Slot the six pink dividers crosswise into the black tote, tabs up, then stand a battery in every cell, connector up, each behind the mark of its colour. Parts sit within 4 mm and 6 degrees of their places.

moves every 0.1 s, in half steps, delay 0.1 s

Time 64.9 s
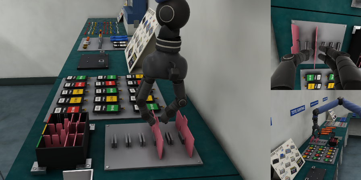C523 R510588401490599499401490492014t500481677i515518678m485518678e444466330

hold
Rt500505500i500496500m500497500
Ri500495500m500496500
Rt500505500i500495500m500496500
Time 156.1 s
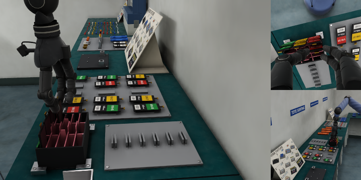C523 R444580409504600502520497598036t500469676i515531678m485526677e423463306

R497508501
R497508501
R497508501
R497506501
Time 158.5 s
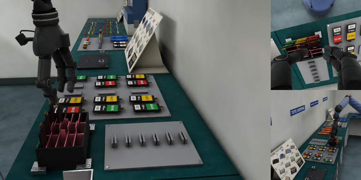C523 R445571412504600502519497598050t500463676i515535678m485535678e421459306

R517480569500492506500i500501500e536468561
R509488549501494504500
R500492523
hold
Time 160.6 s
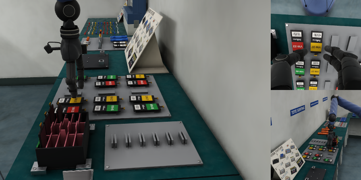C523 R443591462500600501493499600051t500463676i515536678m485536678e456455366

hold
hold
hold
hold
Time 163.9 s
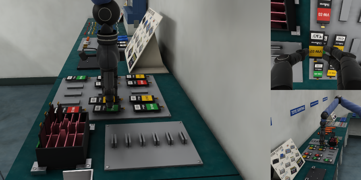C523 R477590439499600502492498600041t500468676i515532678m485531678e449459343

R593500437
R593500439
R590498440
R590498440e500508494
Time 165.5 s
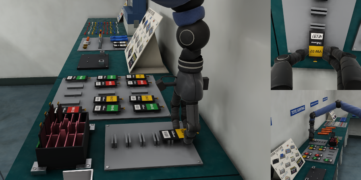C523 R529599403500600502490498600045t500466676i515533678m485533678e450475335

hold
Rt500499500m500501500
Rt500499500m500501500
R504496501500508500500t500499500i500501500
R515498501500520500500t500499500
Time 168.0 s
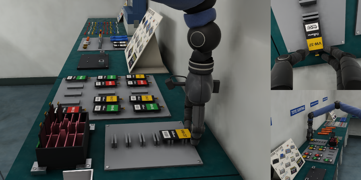C523 R536600403500600502514498599041t500468677i515532678m485531678e453478338

R491476501t500505499
R483454501i500494499
R465436499e482472479
R447430495i500493499e474466470
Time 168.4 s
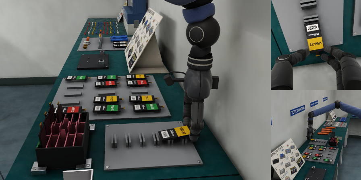C523 R534596403500600502513498599038t500470676i515533678m485528677e451476337

R432436494
R428448494
R430464493
R438478496499500502500
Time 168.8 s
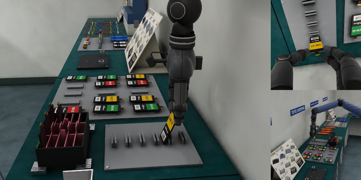C523 R521583402501600502513498599037t500470676i515532678m485528677e444470327

R446484498e481496475
R452476498e482492479
R454448497e479484480
R453426497499502504500e476470483
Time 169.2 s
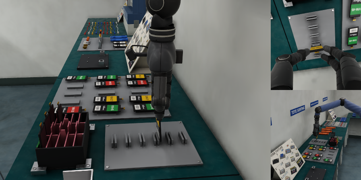C523 R509578401501600502514498599037t500470676i515532678m485528677e437467319

R430432495499502508500e468454483
R403458492498504512500e464466475
R389476490498504512500e464488464
R387482489498504512500e467502461
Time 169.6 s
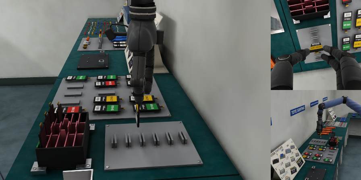C523 R492566399496600501516499599037t500470676i515532678m485528677e429460313

R387482489500504513500e467508461
R387484489500504513500e467512461
R387488491499502510500e465516459
R387492491e462514457
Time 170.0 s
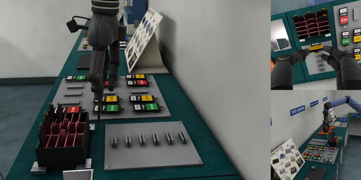C523 R472564397490600501518501598037t500470676i515532678m485528677e423461306

R397496492e458498462
R415496494e462492470
R449496500e477496482
Rt500504499i500494498m500498500
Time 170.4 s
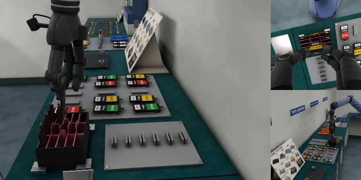C523 R451563396489599501518501598036t500470676i515531678m485528677e414461299

R497498501
hold
hold
hold
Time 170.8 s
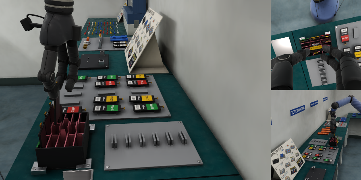C523 R449563395488599501518502598035t500471676i515530678m485526677e413461299

hold
hold
R497522501499502502500t500506499i500494499m500499500
R496548501t500507499i500493499m500498500
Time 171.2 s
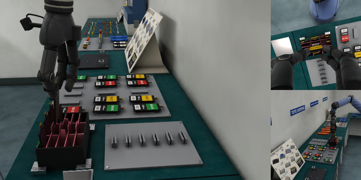C523 R449563395488599501518502598035t500471676i515530678m485526677e414461299

R496562501499502502500t500507498i500492498
R496558501i500490498m500498500e510528495
R496548501501502498500t500507498m500498499e504524493
R496536501501502496500e499522489
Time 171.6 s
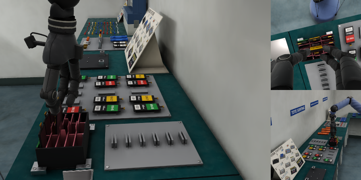C523 R448575395486599500520503598033t500472676i515531678m485524677e417465299

R494522500501500496500
R493512502501500496500
R495508502501500496500
R497506501499500496500
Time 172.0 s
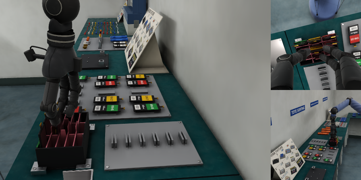C523 R448581395488599501520501598032t500473676i515531678m485523676e417469298

R496506501499500496500
R495506502499500496500
R496504501501500496500
hold
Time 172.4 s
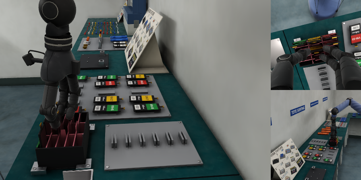C523 R448583395491600501520501598032t500473676i515531678m485523676e417469298

hold
hold
Rt500503499i500494499
Rt500501500i500499500
Rt500499500i500501500m500502500
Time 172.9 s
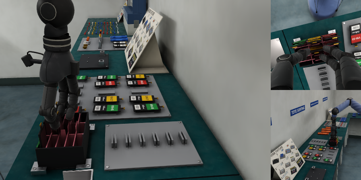C523 R447583395491600502520500598033t500471676i515532678m485523676e416470297

Rt500498500i500503500m500503500
Rt500497500i500503500m500505500
Rt500494500i500505500m500508501
Ri500503500m500508502
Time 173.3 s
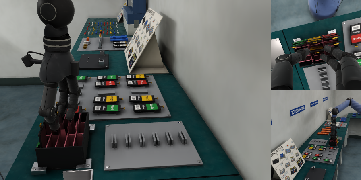C523 R447584395491600501520500598040t500468677i515535679m485526676e416470297

Ri500500499m500507502
Ri500498500m500504501
Ri500498500
R499496502
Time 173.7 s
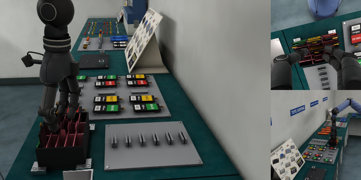C523 R447584395491600501520500598048t500464677i515536678m485534678e416470297

R501494503m500501500
R503490503
R501484503
R501474504
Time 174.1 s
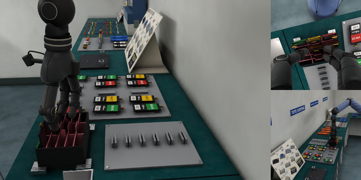C523 R448583395491600501520500598048t500464677i515535678m485535678e417470298

R497462508505498498500
R496458518511496493500
R493464527518494489500e459520461
R494474536520494490500e463518466
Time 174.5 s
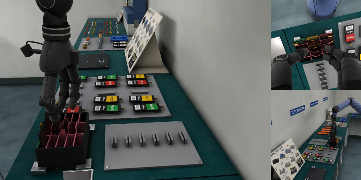C523 R448576397494600505519496598049t500464677i515535678m485535678e413469295

R493484540515496494500e486514485
R497494535508498496500e503512499
R499500521e503510499
R496502505e492508491
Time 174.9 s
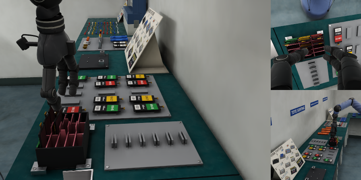C523 R448573405499599515515486598049t500464677i515535678m485535678e411471293

R494502500e491510489
hold
hold
hold
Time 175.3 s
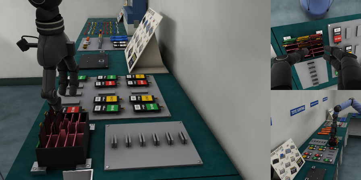C523 R447574405499599515515485598048t500465676i515535678m485535678e411471293

Rt500498501
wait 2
R497498501
hold
Rt500498500
R496498501
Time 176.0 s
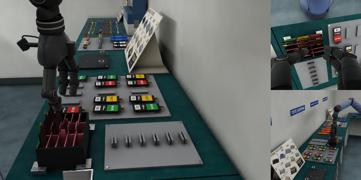C523 R448574405499599515515485598048t500464677i515535678m485535678e411471293

R496496501
R497492501
R499488504t500498500i500501500m500501500
R499480508496500499500t500499500
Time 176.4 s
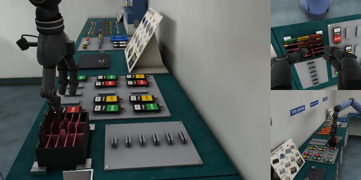C523 R447573405499599516515485598050t500462677i515535678m485535678e410471292

R501474515490500499500t500501500
R505474523482500498500t500501500
R506478527477500499500
R504486520
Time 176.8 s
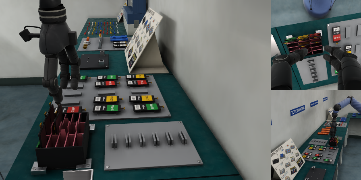C523 R449568409500600504515496599051t500462677i515536678m485536678e419460304

hold
R496496499500500500500
R496496499
hold
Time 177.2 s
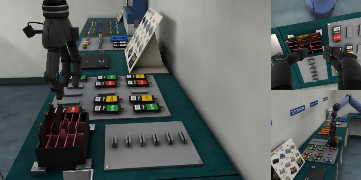C523 R449567409500600502515498599051t500462677i515536678m485536678e420458306

hold
hold
R497498501
hold
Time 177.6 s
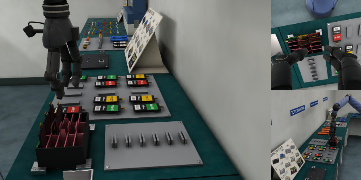C523 R449567409500600502515498599051t500462677i515536678m485536678e421458306

hold
hold
R489500496507492498500t500501500i500499500m500499500
R479504488515484499500e454544438
R473506480520480498500
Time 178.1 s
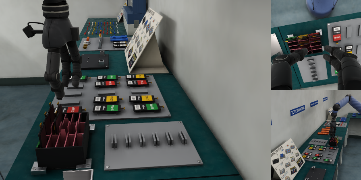C523 R448568409500600506511494599050t500463677i515536678m485535678e416462300

R472506482520478498500
R475508485520478498500
R479510487519480500500
R484516492513488500500
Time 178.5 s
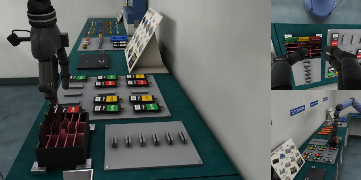C523 R443570406499598518497482598049t500463677i515535678m485535678e407472290

R491520497
R499514502
R506504502500500500500
R508498503
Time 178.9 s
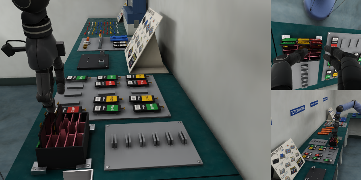C523 R442574405498597524492476597049t500463677i515535678m485535678e403479285

R508496503
R506496502
R504496501
hold
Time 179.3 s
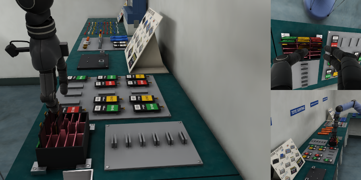C523 R443574405498597524492476597049t500463677i515535678m485535678e403479285

hold
R496496501
R495494502
R495486502
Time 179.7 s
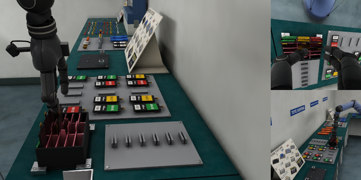C523 R444573405498597524492476597049t500463677i515535678m485535678e403479285

R497480503498500499500t500499500i500501500m500501500
R502480507494506500500
R508484513487514502500e532450536
R515486518480520502500e549434555
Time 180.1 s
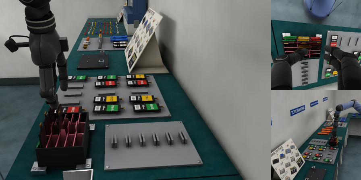C523 R444571405499597522493478597050t500463677i515536678m485535678e404477287

R516486520478522501500
R516486520478522501500
R513488517479520499500
R507492511485512499500
